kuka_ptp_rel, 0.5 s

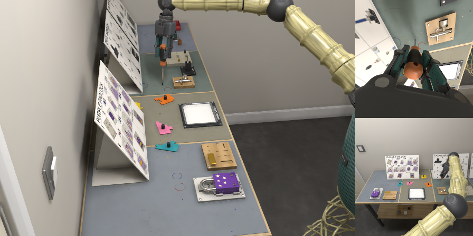R joints 128 47 41 57 -46 -84 110, 882 -577 162, 9 21 -97, -92 38 0, 31. Torso joints 479. Base. Camera 679 1081 930, 7 -83 -56, -100 -8 -1

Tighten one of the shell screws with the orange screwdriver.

PTP_REL {A1 1.17, A2 -3.91, A3 -4.31, A4 0.53, A5 -4.92, A6 -1.67, A7 2.11}
GRIP(26.0)
